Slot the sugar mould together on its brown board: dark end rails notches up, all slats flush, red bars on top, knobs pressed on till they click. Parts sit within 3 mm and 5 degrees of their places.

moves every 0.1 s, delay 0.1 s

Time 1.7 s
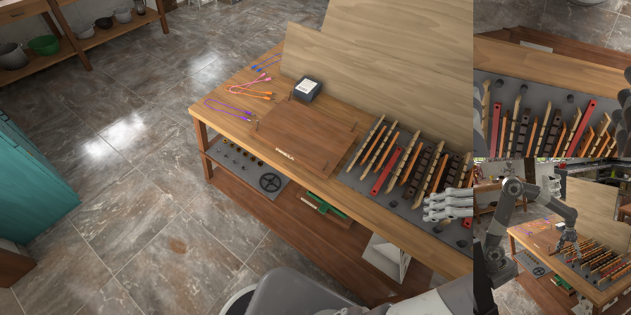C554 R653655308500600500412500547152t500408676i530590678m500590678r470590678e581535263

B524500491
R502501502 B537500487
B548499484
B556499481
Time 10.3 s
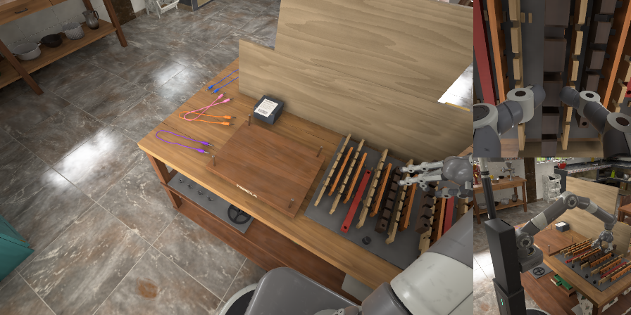C554 R671685351495600504416494554016t500480675i530600674m500519677r470607671e609568293

R451498521
R451500521
R451499521i500497501r500501499
R451499520
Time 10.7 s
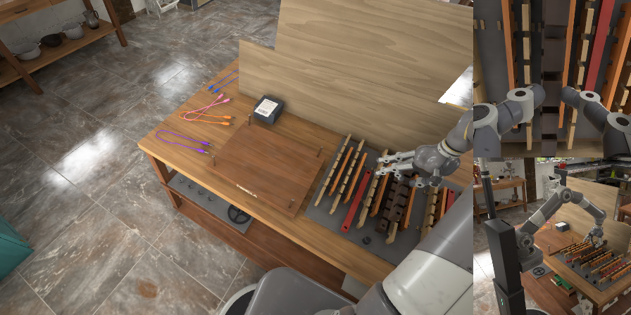C554 R650684360495600503416494554016t500480675i530597675m500519677r470607671e598561296

R451499520e475492509
R451499521e475493510
R451499521e477494509
R452500520e478496508
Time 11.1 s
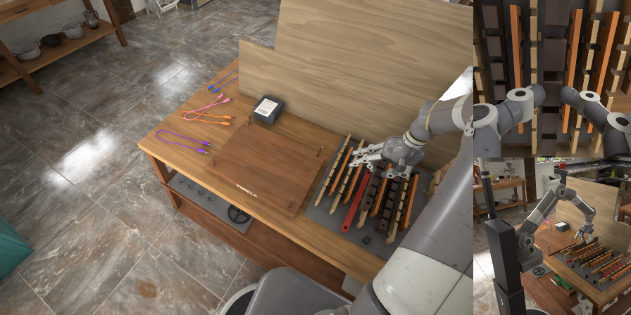C554 R628683369495600503416494554016t500480675i530595676m500519677r470603673e588557299

R452499520
R452498521
R451499521
R451500520
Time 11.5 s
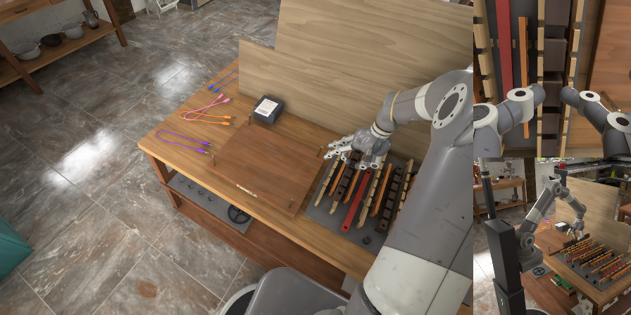C554 R607683378495600503416494554016t500480675i530595676m500519677r470603674e578555303

R451500521
R451499521
R451499521501500501500
R451499520
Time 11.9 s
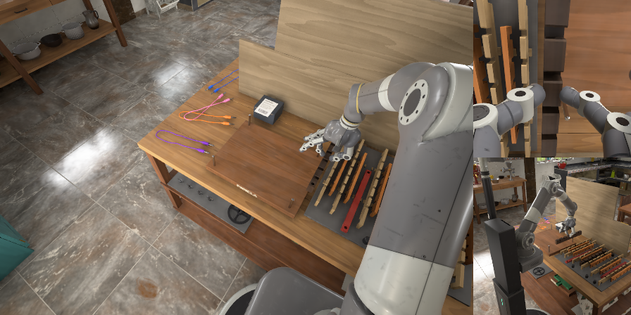C554 R585683387495600503416494554016t500480675i530595676m500519677r470603674e568556307

R452499520
R452499521e474508512
R452500521
R451499520
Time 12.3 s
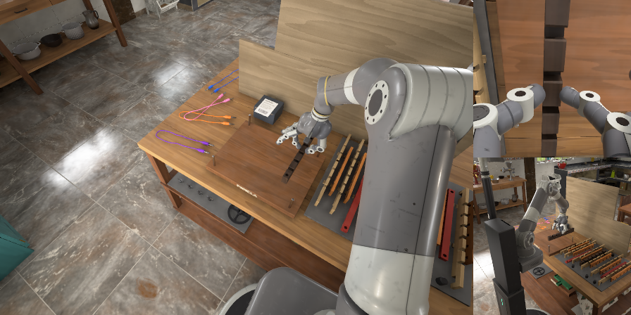C554 R563683396494600503416493554016t500480675i530595676m500519677r470603674e558559312

R451499520
R452499521
R452500520
R451499520
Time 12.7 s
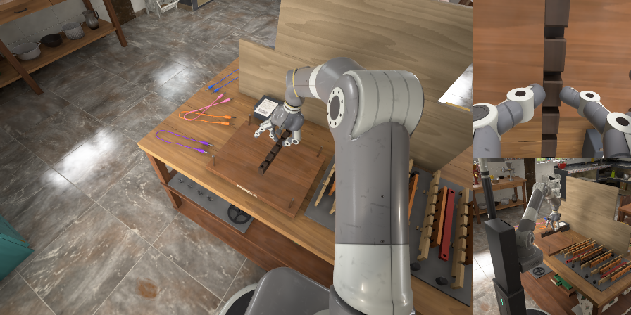C554 R541683405494600503416493554016t500480675i530595676m500519677r470603674e548565317

R451499520
R451499521
R452500521
R455499519
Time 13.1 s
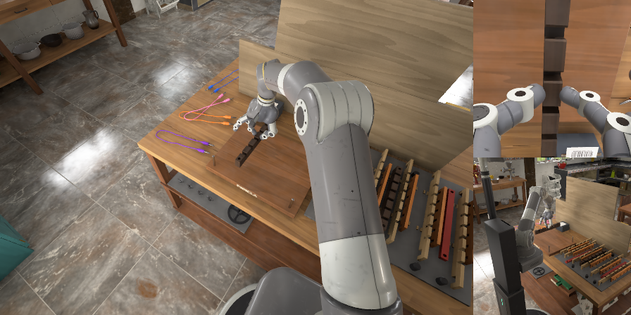C554 R520683414494600503416494554016t500480675i530595676m500519677r470603674e538574323

R461499516
R473500511
R486502506
R495502503
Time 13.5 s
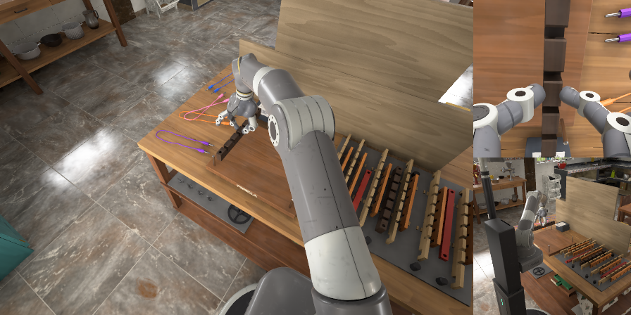C554 R503684420495600503416494554016t500480675i530595676m500519677r470603674e529585327

R499501501
hold
hold
hold
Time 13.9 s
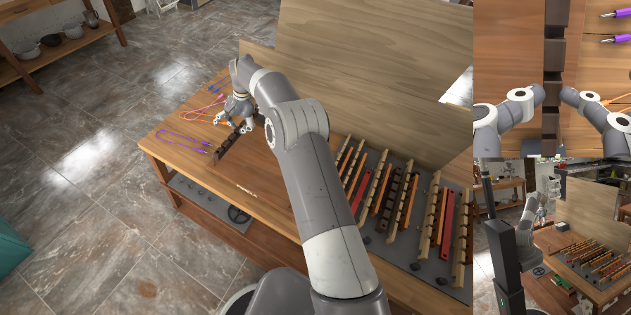C554 R501684421494600504416493554016t500480675i530595676m500519677r470603674e528586327

hold
R495499503
R489500507500500499500
R487502509
R488503508
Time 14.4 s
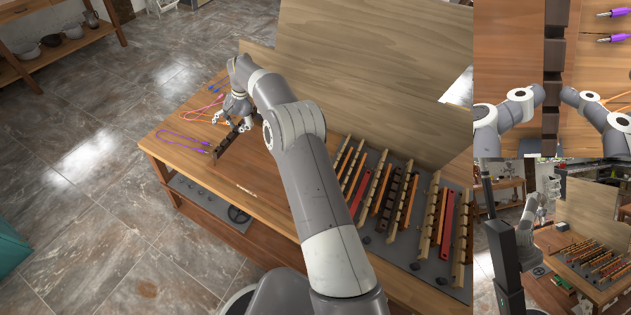C554 R499684423495600504416493554016t500480675i530595676m500519677r470603674e527589328

R493504505500500500500
R498505502
R500506500
R500506500
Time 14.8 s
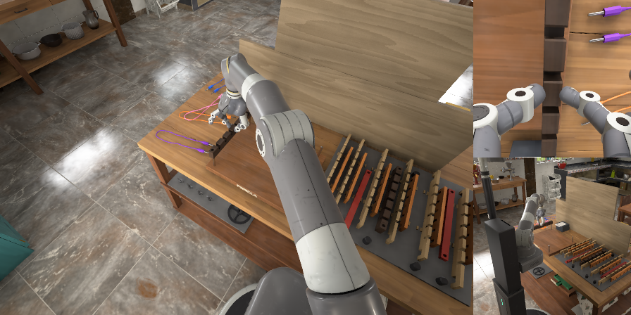C554 R495687425495600503416494554016t500480675i530595676m500519677r470603674e525596330

hold
hold
hold
hold
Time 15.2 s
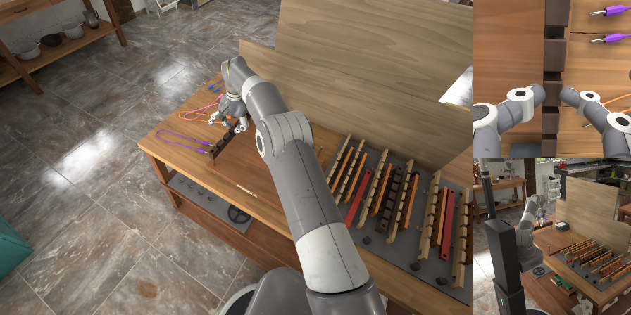C554 R495688425495600503416494554016t500480675i530595676m500519677r470603674e525597330

R500509499
R500520499
R501526500
R500525500
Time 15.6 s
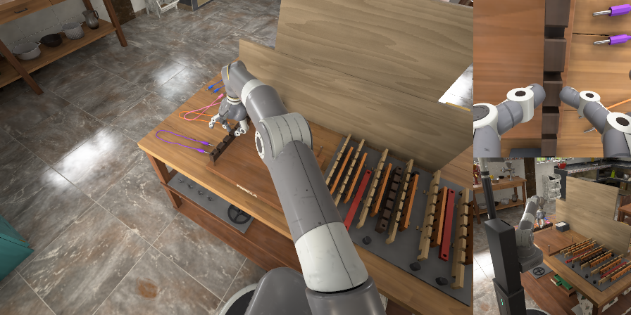C554 R495694425495600503416494554016t500480675i530595676m500519677r470603674e524599331

R500520499
R500515500
R500511500
R500508500
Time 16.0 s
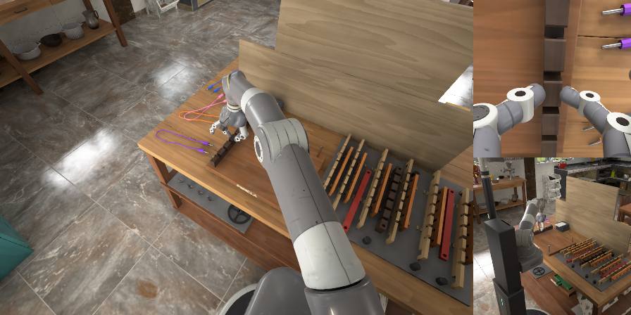C554 R495703425495600503416494554016t500480675i530595676m500519677r470603674e524604332

R500504500
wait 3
Rt500509497m500486495r500503498
Rt500499500m500499500r500501500
R500499500t500499500m500501500
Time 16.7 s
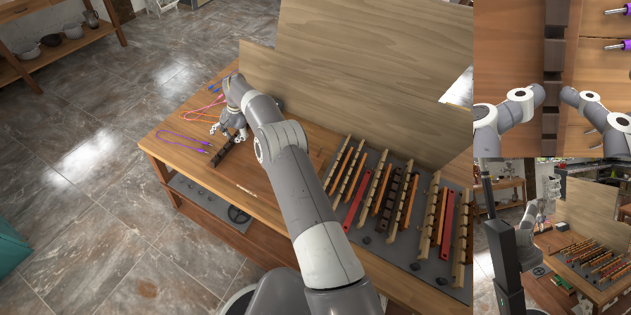C554 R495704425495600503416494554016t500480675i530595676m500519677r470603674e524605332

R500497500t500498500m500502500
R500490499t500497500m500503500r500501500
R502481499t500501500i500530481m500497500r500516488
R507469497t500507498i500526484m500489497r500517487
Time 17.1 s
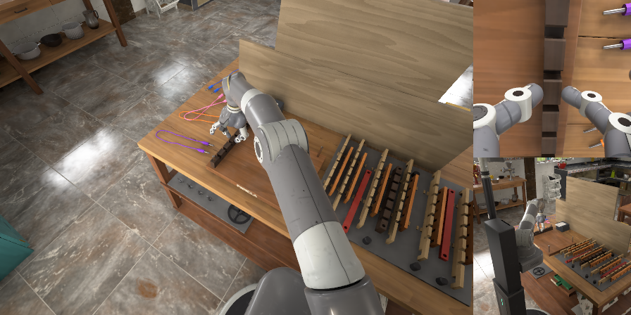C554 R495703425495600503416494554021t500477676i530595676m500522678r470604673e524604332

R515463493t500514495i500513492m500479492r500512491
R529471487t500502499i500508493m500497499r500513489
R542485481t500496502i500507494m500509503r500507494
R549494479t500493503m500512505r500505496e522463488
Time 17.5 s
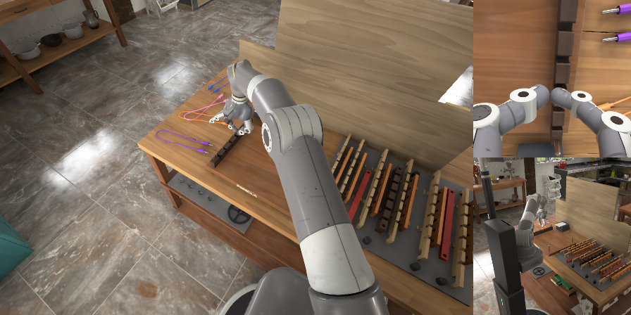C554 R500690423495600504416494553000t500485673i530617663m500508673r470614666e529589329

R549498478r500505496
R549500477
R550500478m500501500r500505496
R550499478r500504496
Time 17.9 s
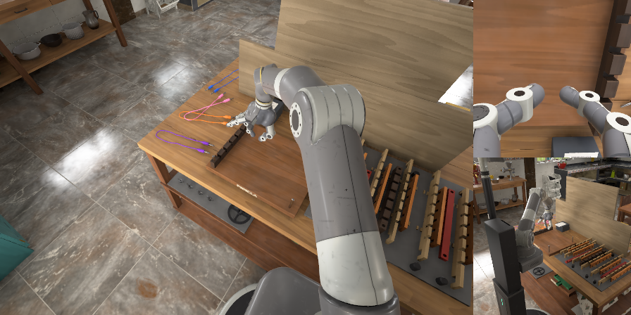C554 R524688413495600504416493553017t500479676i530625657m500519678r470620661e539574323

R549499478
R549500478r500504496
R550500479
R550500479
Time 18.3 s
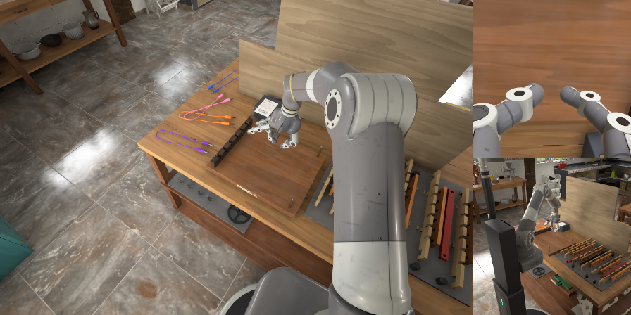C554 R546688404495600504416493553018t500478676i530625657m500520678r470621661e551565318

R549500478
R549499478e519490489
R549499478r500505496
R549500478
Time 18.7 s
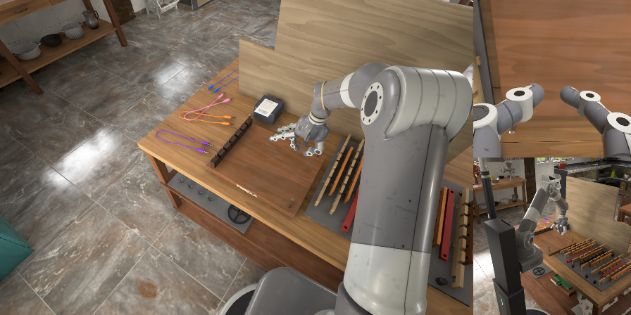C554 R565688395495600504416493553018t500478676i530625657m500520678r470621660e561560313

R549501478r500503497
R550500479
R549499478
R549499478
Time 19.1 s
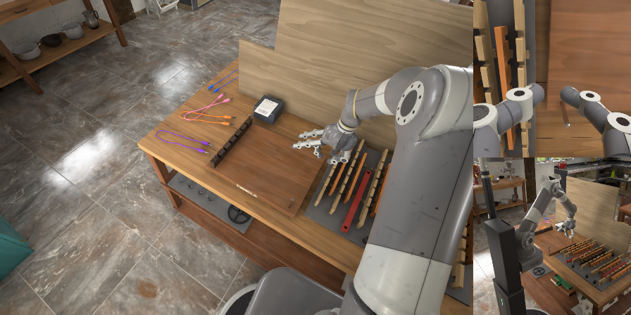C554 R587688386495600504416494553018t500478676i530625657m500520678r470625656e571558308

R549500478r500499501
R549501478
R549500478
R549500478
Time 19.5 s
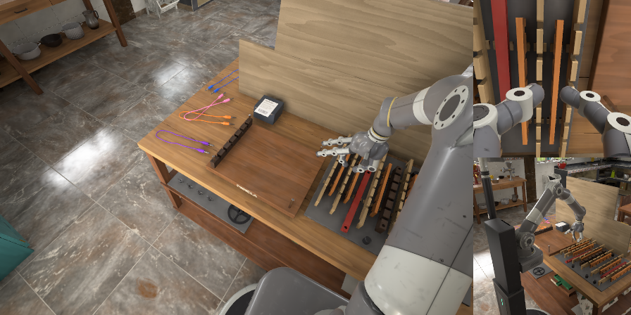C554 R609688376495600504416494553018t500478676i530625657m500520678r470625657e582557303

R549500478e520505493
R549500479
R549501479
R548507479
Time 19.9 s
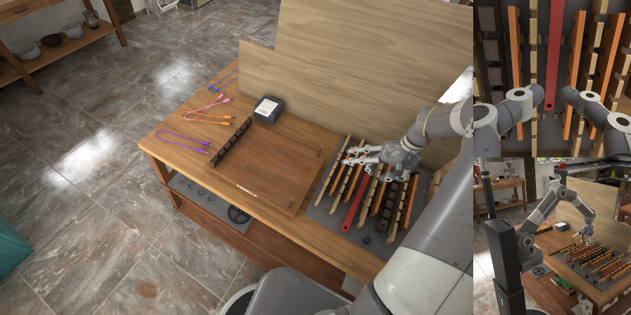C554 R633688366495600504416494553018t500478676i530625657m500520678r470624657e592559299

R543514481
R529523488
R515529494
R505523498
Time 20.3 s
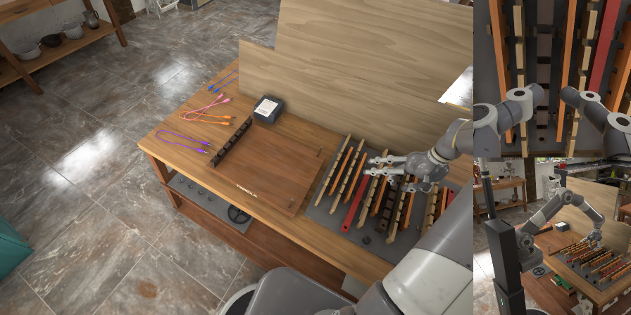C554 R651694358494600503416494554018t500478676i530625657m500520678r470624657e602565297

R501512499
R500504499
hold
hold
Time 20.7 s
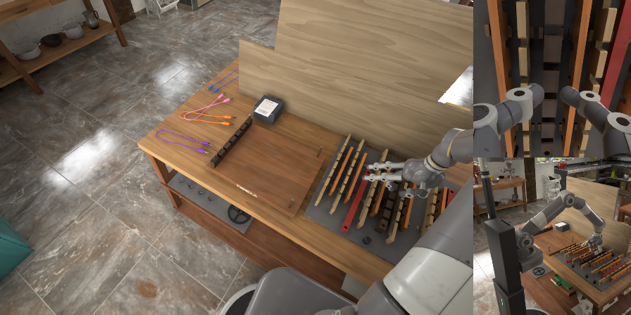C554 R653701357495600503416494554018t500478676i530625657m500520678r470624657e605569299

hold
R500508500
R500516501
R500516501
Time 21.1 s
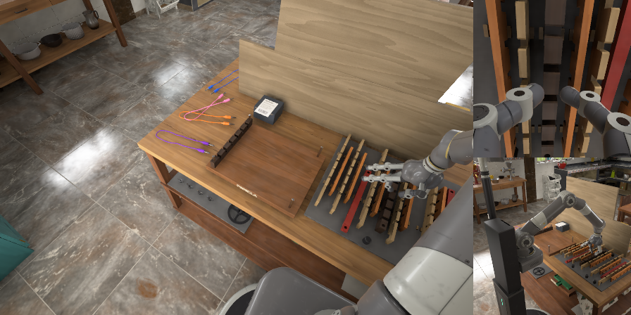C554 R653703357495600503416494554018t500478676i530625657m500520678r470624657e605570299

R500511500
R499508499
R500507500
hold
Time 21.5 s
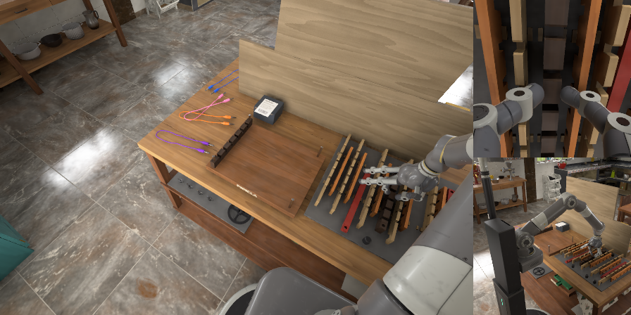C554 R653708358495600503416494554019t500478676i530625657m500520678r470624657e607573300

R500502500
Rt500503499m500495499
Rt500510496i500495505m500485494r500495504
Rt500517493i500493506m500475489r500493506
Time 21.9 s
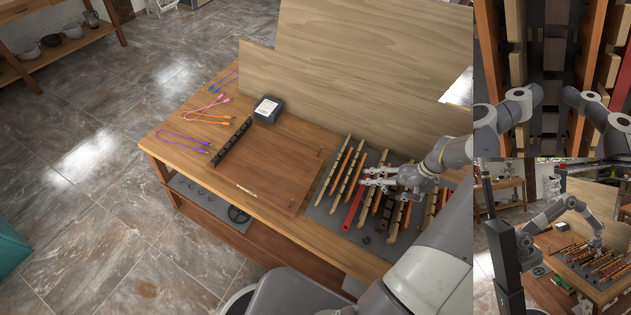C554 R653709358495600504416494554019t500478676i530625657m500520678r470624657e607574301

Rt500519492i500493506m500472487r500492506
R500498500i500492506r500492506
R500490500i500492506r500492506
R500479500i500492506r500492505
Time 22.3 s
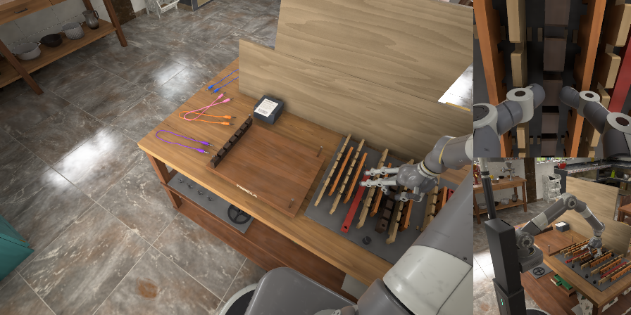C554 R653709358495600503416494554016t500479675i530617663m500518677r470616664e607574301

R499465500i500492505r500492505
R497455500i500492505r500492505
R487454503i500493504r500492505
R474460506i500493504r500492505e475474495
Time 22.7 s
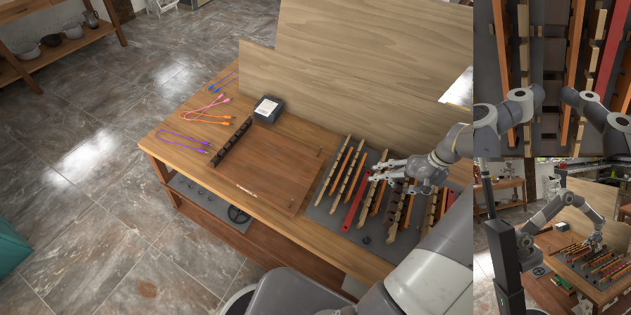C554 R652692358495600504416494554016t500479675i530606671m500518677r470605671e603566297

R460475509i500494503r500493503
R452489511
R448497511i500496502r500497501
R448499511i500496502r500498501
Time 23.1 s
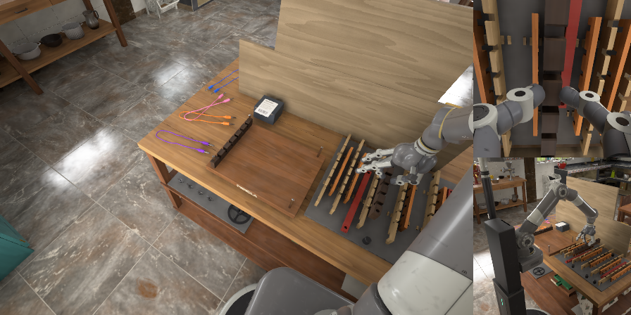C554 R634684361495600504416494554016t500479675i530599674m500518677r470597675e592556295

R448500512
R449499512500500501500
R449499511
R449499510
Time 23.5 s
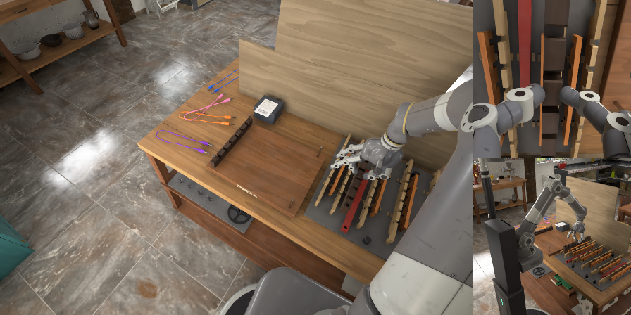C554 R611684366495600504416494554016t500479675i530596676m500518677r470595676e582551296

R448500511
R449499512
R453499510e476497505
R460499508
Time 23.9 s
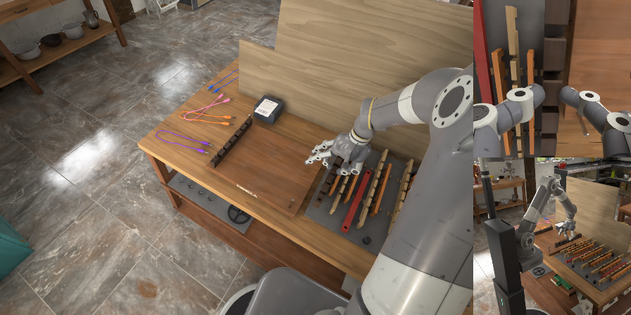C554 R588684371495600504416494554016t500479675i530596676m500518677r470595676e572549298

R472501505
R485503503
hold
R499500501
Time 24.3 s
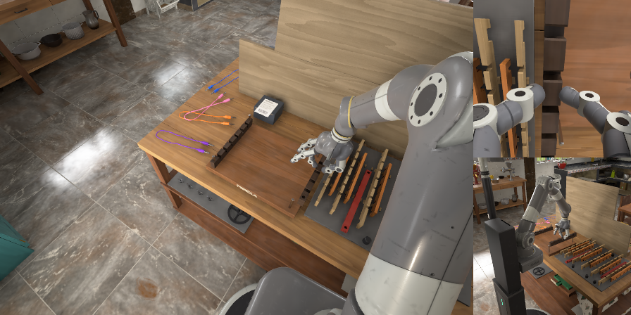C554 R578684373495600503416494554016t500479675i530596676m500518677r470595676e565549299

hold
hold
R495500503
R489501507
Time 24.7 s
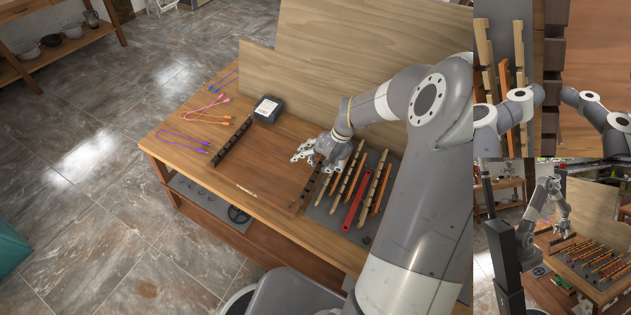C554 R577685373495600504416493554016t500479675i530596676m500518677r470595676e565549300

R486502509
R487502509500500499500
R493503506
R498505502
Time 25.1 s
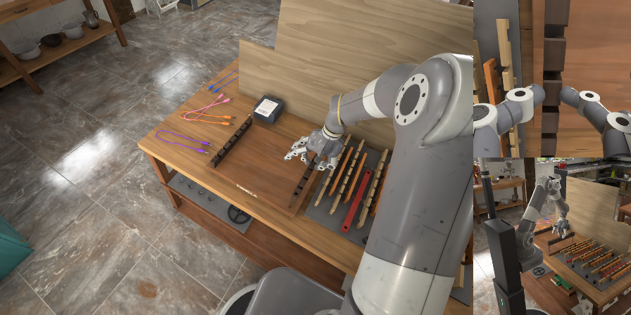C554 R572686377495600503416494554016t500479675i530596676m500518677r470595676e563550302

R500507499
R500507499
hold
hold
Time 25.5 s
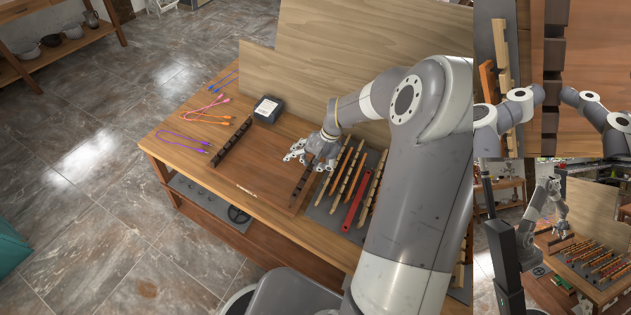C554 R571689377495600503416494554016t500479675i530596676m500518677r470595676e563552304

R500499500
hold
R500501500
R500509500
R500518500
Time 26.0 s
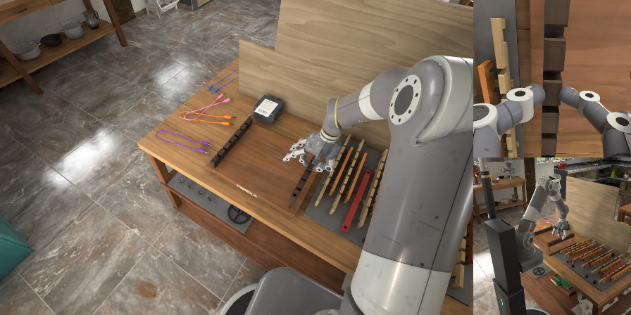C554 R571689377495600504416494554016t500479675i530596676m500518677r470595676e563552304

R500524500
R500526500
R500521499
R500515499
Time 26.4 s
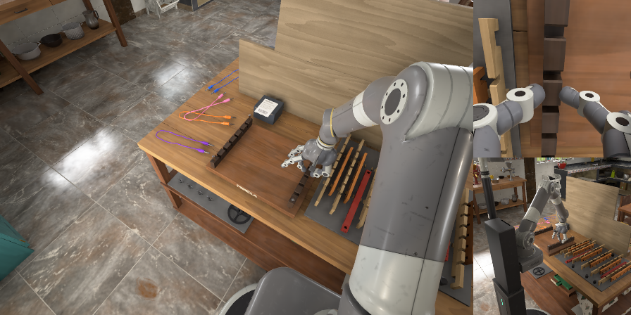C554 R572699377495600503416494554016t500479675i530596676m500518677r470595676e564557309

R500511500
R500508500
hold
hold
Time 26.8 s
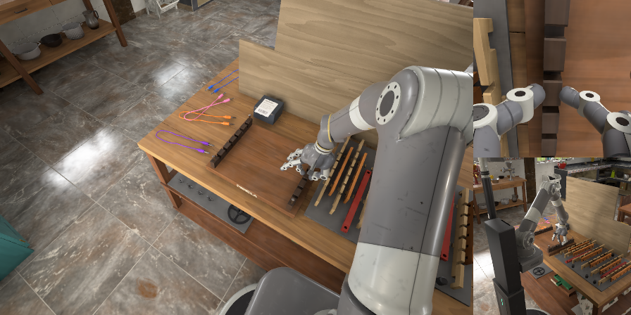C554 R572705377495600504416494554016t500480675i530596676m500518677r470595676e565560312

hold
Rt500509497m500486495
Rt500499500m500499500
R499499500t500498500m500501500
R500497500t500497500m500502500
R500490500t500497500m500503500
R501481500t500502500i500528481m500496499r500529481
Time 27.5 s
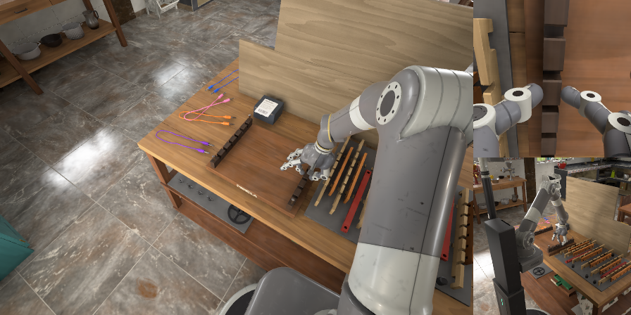C554 R571704377495600504416494554021t500477675i530596676m500521678r470595676e565560311

R505471502t500510497i500523485m500485495r500524485
R513465506t500517494i500511493m500475490r500512493
R527472512t500503501i500510492m500499502r500510492
R538485517t500499503m500507505
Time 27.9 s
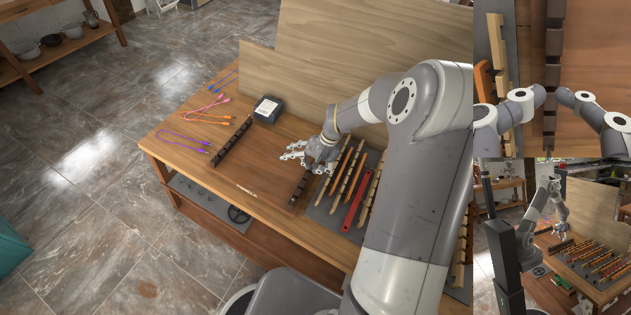C554 R573694378495600504416494554008t500481674i530617663m500512675r470617663e565554306

R544495520499500501500t500499501i500506495m500502502r500506496
R545500521t500510496i500495504m500484493r500495504
R544504520t500500501i500502499m500502501r500501499e519522514
R541510519501500500500e518524514
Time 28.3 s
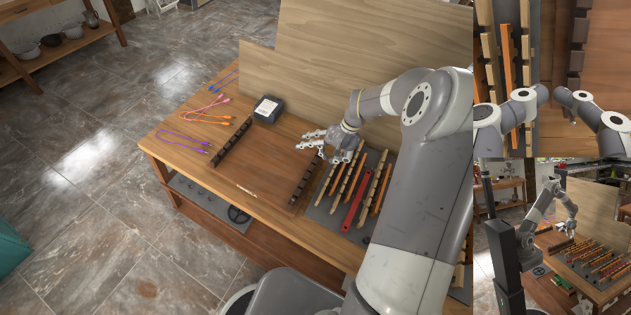C554 R592688387494600503416494554000t500485674i530622659m500507675r470622659e574560309

R530521514t500497502
R519529508
R509525504
R502516501
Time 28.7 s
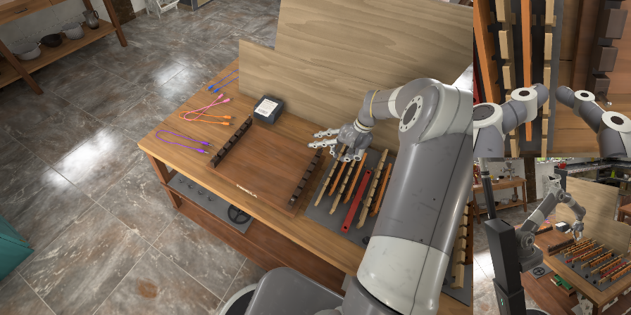C554 R606697393494600503416493554007t500484676i530624658m500514678r470624657e581571315

R499507500
R499502499
hold
R500500500
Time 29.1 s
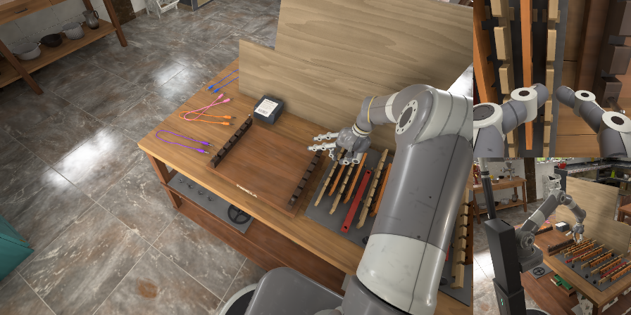C554 R606701394494600504416493553007t500484676i530623658m500514678r470624657e582573317

R500501500
R500508500
R500515500
R500515500
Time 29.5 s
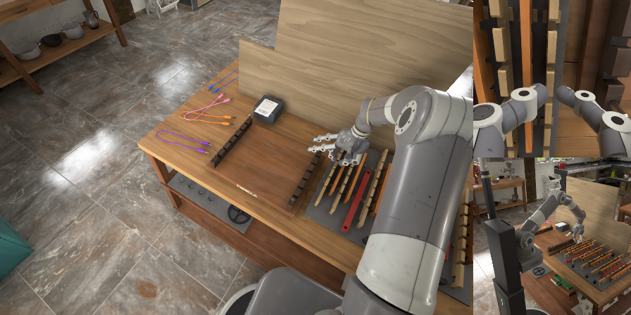C554 R606703394494600504416493553007t500484676i530623658m500514678r470624657e582574317

R500510499
R500508499
R500508500
R500505500
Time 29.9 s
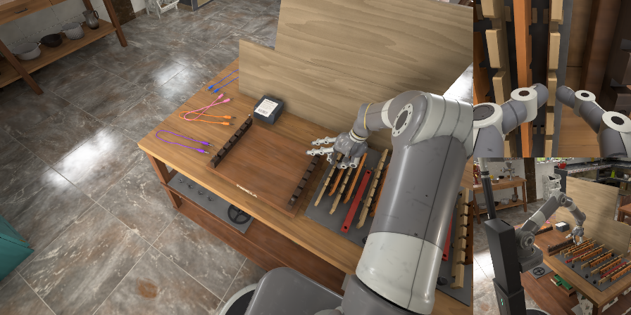C554 R606708394494600504416493553008t500483676i530623658m500514678r470624657e583577319

hold
hold
Rt500502499i500501499m500496499
Rt500508497i500499501m500488495r500496504
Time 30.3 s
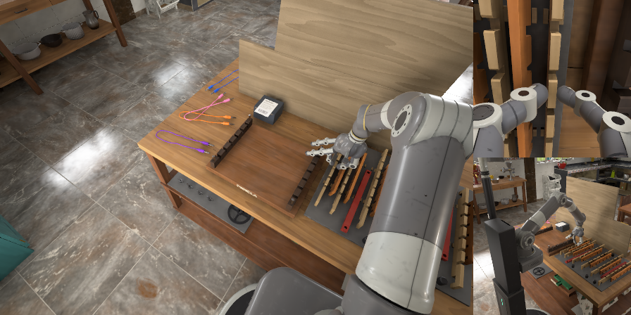C554 R606709393494600504416493553009t500483676i530623658m500515678r470624657e583578319

Rt500513495i500495504m500481492r500493506
Rt500514494i500491507m500479490r500493506
R500498500t500514494i500492507r500492506
R500490500i500492506r500492506
